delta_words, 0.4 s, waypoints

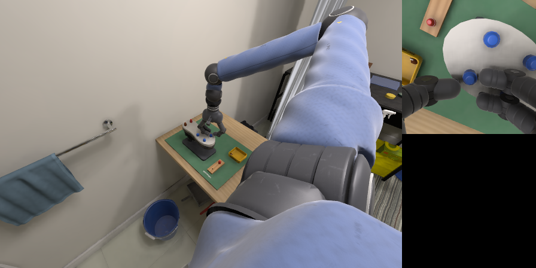R 60 680 696, 0 100 0, -92 0 40, 18, tips 0 -21 159, 15 20 161, -15 20 160. Base. Head -50 44. Camera 848, 0 70 72, 100 0 0

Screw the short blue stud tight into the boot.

R left 6 away 1 ccw 45 open 1t500499500i500500500m500500500 B500500500
